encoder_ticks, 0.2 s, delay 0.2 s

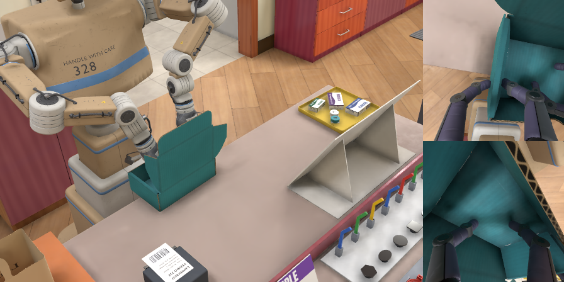R joints 84 8 -100 84 -59 -16 25, 441 -28 819, 24 26 -94, -73 68 1, 55, tips 0 -36 146, 0 36 147. L joints 106 6 -124 102 -53 -7 -73, 410 101 844, 24 -7 -97, 21 -97 12, 15, tips 0 21 146, 0 -11 144. Torso joints 481. Base. Camera 1440 -684 1846, -61 52 -60, 67 74 -5
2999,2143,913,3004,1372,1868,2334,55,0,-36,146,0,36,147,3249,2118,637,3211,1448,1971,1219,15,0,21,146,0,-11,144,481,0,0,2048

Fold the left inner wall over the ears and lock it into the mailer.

2986,2136,902,2988,1380,1862,2326,40,0,-34,146,0,34,148,3250,2164,639,3237,1475,1957,1199,0,0,2,138,0,5,137,481,0,0,2048
